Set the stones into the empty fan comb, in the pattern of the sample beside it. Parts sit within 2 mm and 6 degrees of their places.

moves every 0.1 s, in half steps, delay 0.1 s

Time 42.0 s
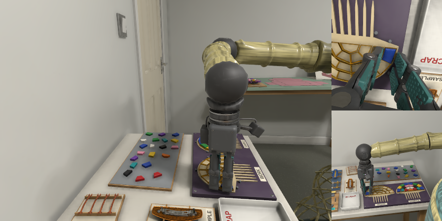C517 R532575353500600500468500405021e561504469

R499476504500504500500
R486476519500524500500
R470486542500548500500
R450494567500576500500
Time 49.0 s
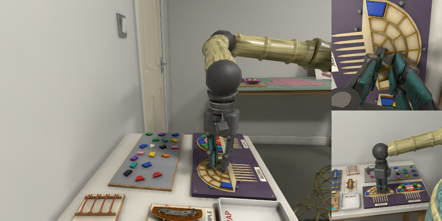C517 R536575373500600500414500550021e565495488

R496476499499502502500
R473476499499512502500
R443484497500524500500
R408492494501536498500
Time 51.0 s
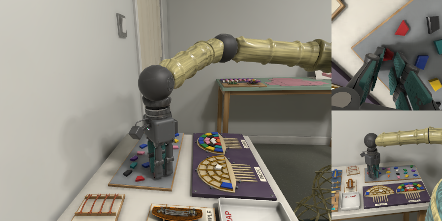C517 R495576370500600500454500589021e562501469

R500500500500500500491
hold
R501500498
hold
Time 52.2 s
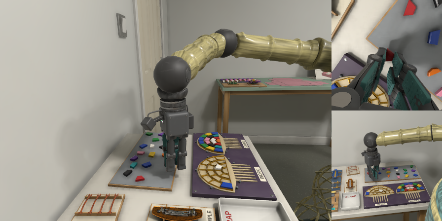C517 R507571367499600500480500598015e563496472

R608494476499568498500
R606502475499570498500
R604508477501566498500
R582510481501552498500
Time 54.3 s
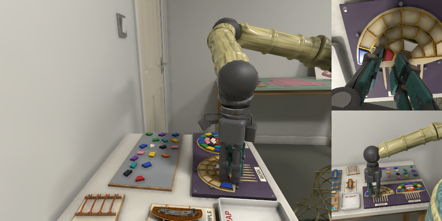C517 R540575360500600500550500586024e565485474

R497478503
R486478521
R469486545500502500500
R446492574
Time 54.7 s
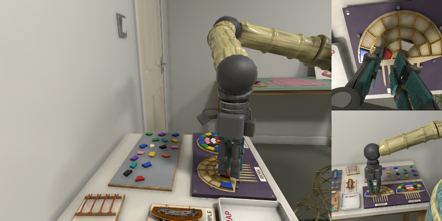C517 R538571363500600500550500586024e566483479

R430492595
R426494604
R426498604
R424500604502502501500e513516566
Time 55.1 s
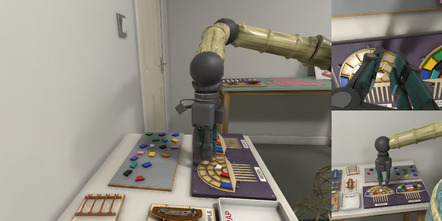C517 R525570381500600500551500586024e568484490

R426500602
R426502604
R426504602500502500500
R426506602
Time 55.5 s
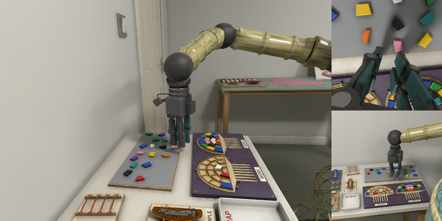C517 R509570403500600500552500585024e571487504

R424510604
R426512602501502502500
R429512599
R444510576
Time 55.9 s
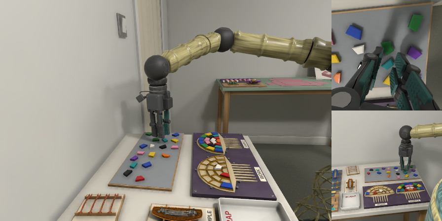C517 R492572425500600500553500585024e573491512

R463510550
R483504522
hold
R499498498
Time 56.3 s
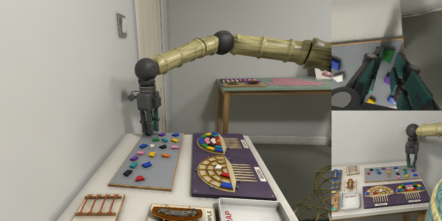C517 R483574438500600500553500585024e573494515

hold
R501502498
R502508499
R502514499
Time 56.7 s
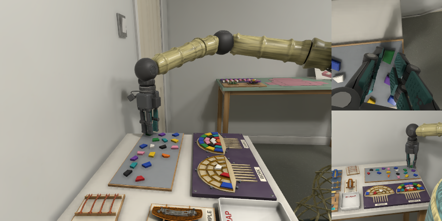C517 R483574437500600500553500585024e573494515

R500514500
R500510500
hold
R501502498500500500490
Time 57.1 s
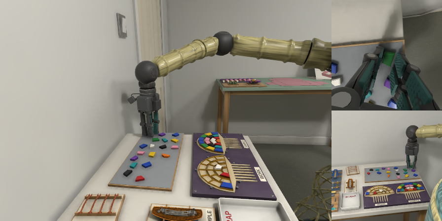C517 R483577437500600500553500585024e573495515

hold
hold
hold
R502496501
R502486501
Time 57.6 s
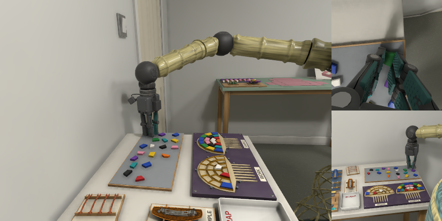C517 R483577437500600500553500585017e573495515

R501474496500496500500
R510476478500478500500
R523484454500458500500e496498491
R538488428500432500500e489506480
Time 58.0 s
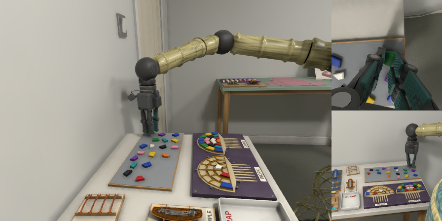C517 R484573436500600500548500588017e573493514

R548488407501410498500
R554490401501402498500
R555492397500400500500
R555494399500400500500
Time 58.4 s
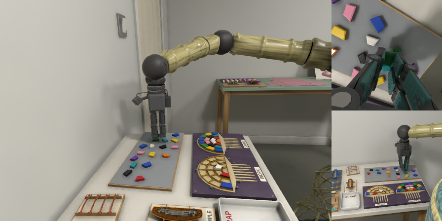C517 R494571418500600500489500599017e571494509

R552494400500402500500
R552498400498402499500
R555500399499400498500
R555502399501400498500e481516439
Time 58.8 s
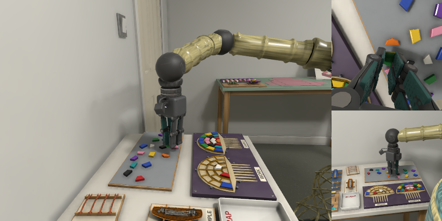C517 R507570393500600500418500558017e567495495

R553504398500400500500e482520437
R553506398500400500500e484518436
R551508404500406500500e486518436
R541508426498426499500e490516452
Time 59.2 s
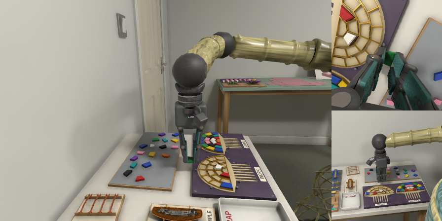C517 R518570374500600501400500496017e564497485

R528508452498450499500
R513504477498476499500
R504500493500492500500
hold
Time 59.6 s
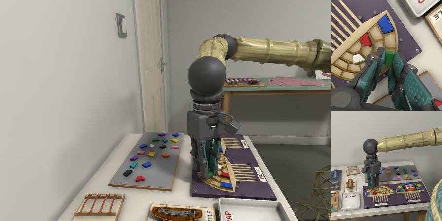C517 R524572363500600500410500457017e563500477

hold
R500506500
R501512498
R501514498
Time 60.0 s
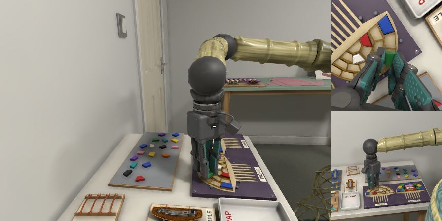C517 R524572363500600500410500457017e562500476

R500510500
R500506500
R500502500500500500510
R500500500500500500506
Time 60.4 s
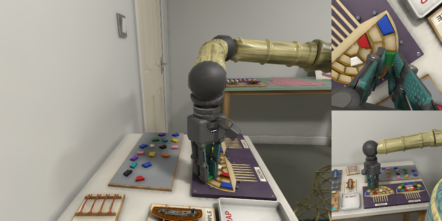C517 R524575362500600500410500457017e562501476

R500500500
hold
R500498500
R500488500
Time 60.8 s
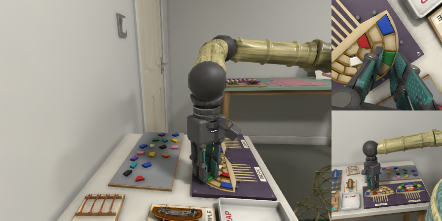C517 R524575363500600500410500457023e562501476

R498476501500504500500
R483476510500520500500
R463484521500542500500
R439490535500570500500
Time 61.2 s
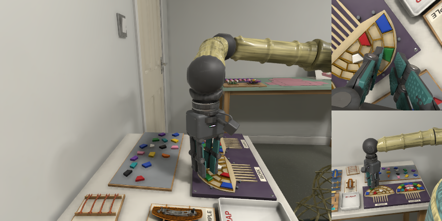C517 R523571363500600500407500462023e563499477

R421494545500588500500
R413498551500598500500
R414504549500598500500
R412510548499598502500e498512499
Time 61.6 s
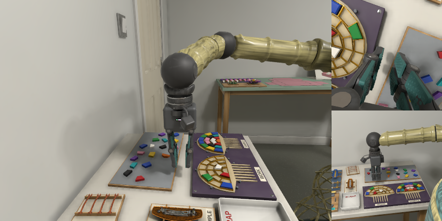C517 R507570372501600500402501522023e563498478

R417516546501596502500
R436520538501576502500
R458514524499550502500
R481508509499522502500
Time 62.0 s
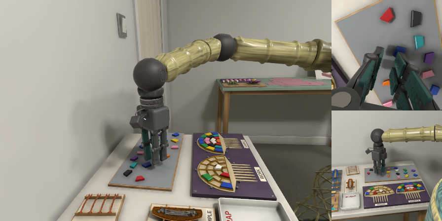C517 R490573381500600500438500578023e562500477

hold
R500500500
R500498500500500500500
hold
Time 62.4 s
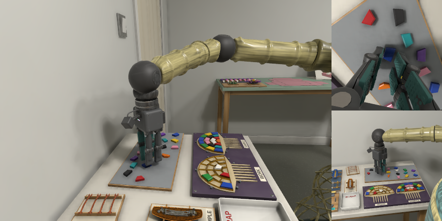C517 R487574383500600500446500584023e562501476

R501502498
R502508499
R502514501500502500500
R502516501
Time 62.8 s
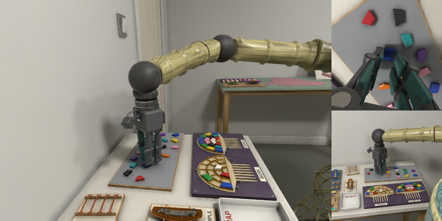C517 R487574383500600500446500584023e562501476

R500512500
hold
R500500500500500500491
hold
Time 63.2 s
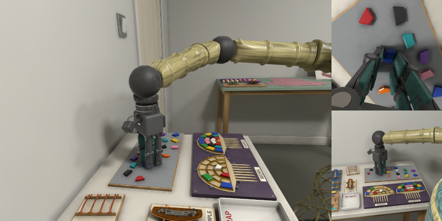C517 R487577383500600500447500585023e562502476

hold
hold
R502498501
R502486501
R505474497500496500500
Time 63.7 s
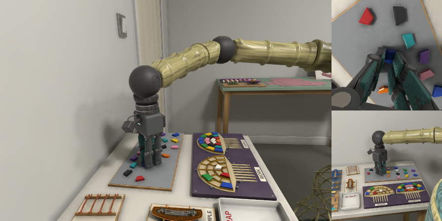C517 R487577383500600500447500585017e562502476

R524472490500480500500
R549476480502458501500
R580480472500432500500
R603484464500412500500
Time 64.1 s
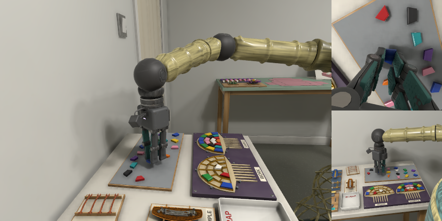C517 R493572381500600500434500575017e563499478

R615494459501404498500
R609504459501408498500
R586512467501426498500
R558512478501450498500
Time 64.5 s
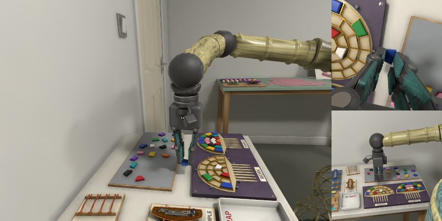C517 R516570373499600500402499518017e564496483

R528508489501476498500
hold
hold
hold
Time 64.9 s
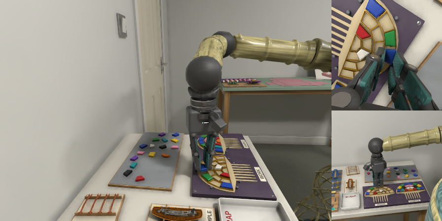C517 R523572370499600500400499494017e564497483

R500506500
R500512500
R500514500
R502510501
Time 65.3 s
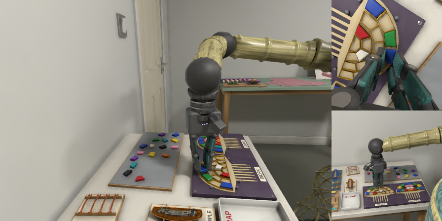C517 R523573370500600500400500495017e564498483

R502506499
R500502500498500499510
R500500500498500499506
R500500500500500500500
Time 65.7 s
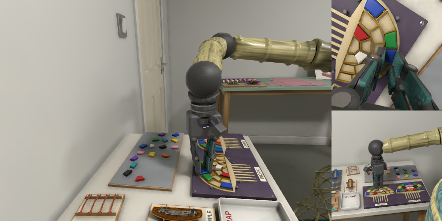C517 R524575370500600500400500495018e564499483

hold
R501498498
R500488500
R499476504500502500500
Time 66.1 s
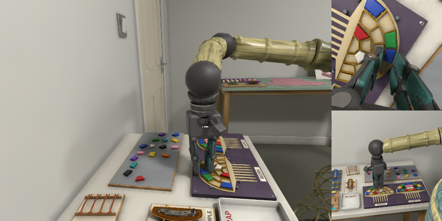C517 R524575370500600500400500495023e564498483

R495478526500512500500e506492524
R492486554500522500500e510496548
R484490589500536500500e518494578
R481492613500548500500
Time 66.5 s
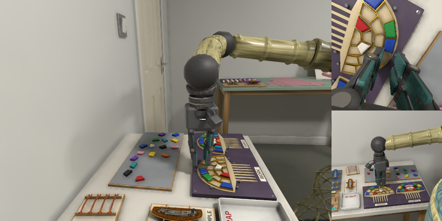C517 R523571376500600500400500503023e565497488

R481496623500552500500
R478498627501552498500
R478504625501552498500
R480508625500552500500
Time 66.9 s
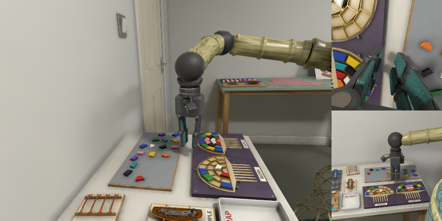C517 R518570401500600500408500539023e571494509

R480512625500552500500e541506586
R480514619500550500500e539512577
R483516591502538499500
R490512558502526499500
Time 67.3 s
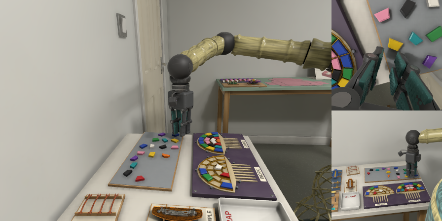C517 R513572428500600499430500571023e580495528

R497506526
R500502508500504500500
R500500500
hold
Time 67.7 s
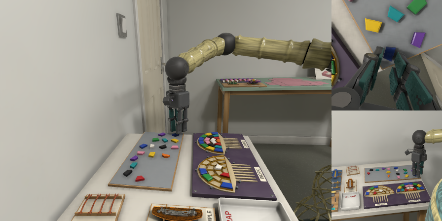C517 R512574436500600500439500579023e582496532

hold
hold
R500508500502498501500
R500514500
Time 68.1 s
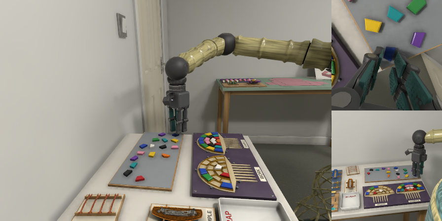C517 R512574436500600500439500579023e582496532

R501514498500498500500
R501510498
hold
R500500500500500500491
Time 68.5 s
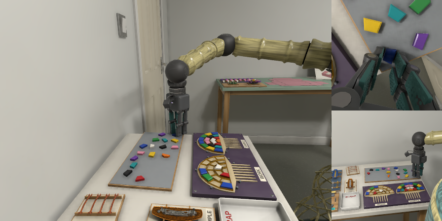C517 R511577436500600500438500579023e582497532

hold
R500500500
hold
R500498500
R500486500
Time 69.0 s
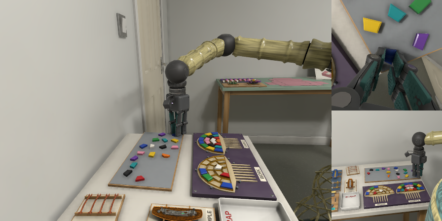C517 R511577436500600500438500579017e582497532

R502474494
R507474475500494500500
R512482449500486500500
R518486420500478500500
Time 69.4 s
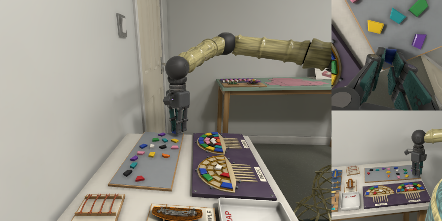C517 R512573434500600500437500577017e582495531

R522486398500472500500
R525488387500470500500e464496428
R525492385500470500500e464502426
R527498385500470500500e465504422
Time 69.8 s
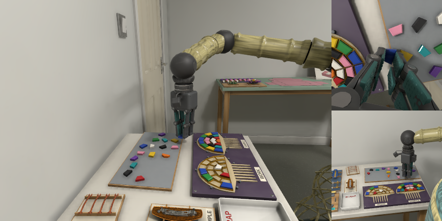C517 R517570414500600500423500564017e575493518

R527500387500470500500e468502419
R527504387500470500500e471508417
R523508392498470501500
R519510416498476501500
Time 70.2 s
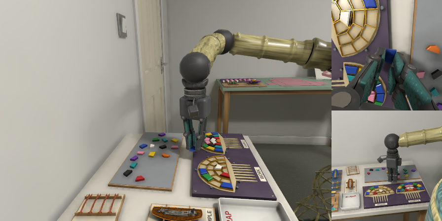C517 R523570390500600501411500545017e568494500

R513510445500484500500
R507506475
R502502492
hold
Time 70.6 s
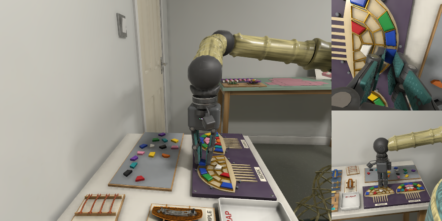C517 R526572377500600501406500533017e565495489

hold
R500506500
R500512500
R499512502
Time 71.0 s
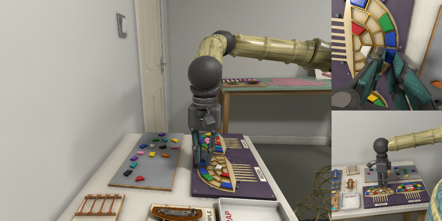C517 R526572377500600500406500533017e565496489

R500510500
hold
R500502500500500500504
hold
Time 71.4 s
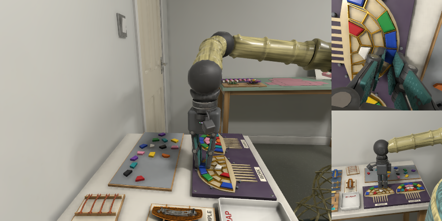C517 R526575377500600500406500533017e565497489

R502498501
R502488501
R496476499
R475476501
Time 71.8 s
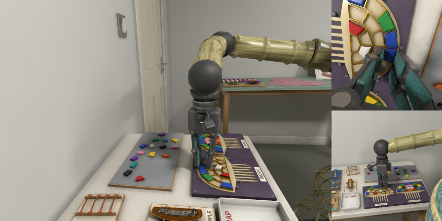C517 R526574377500600500406500533021e565496489

R447484504500498500500
R413492507
R389494511500498500500
R381498511499496502500
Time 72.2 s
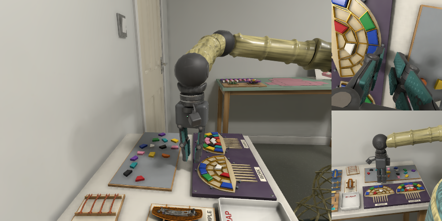C517 R515570378500600500405500533021e565496486

R376504512499496502500
R376512512
R383518510501498502500
R409518508
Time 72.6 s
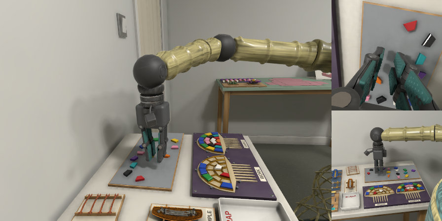C517 R488571380501600500405501530021e562501474

R441516504501498504500
R470508504
hold
hold
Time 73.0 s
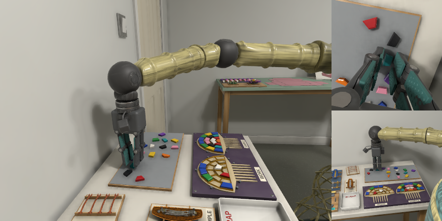C517 R474574381500600500404500529021e561506464

hold
R501508498500500500500
R499516498
R499516498
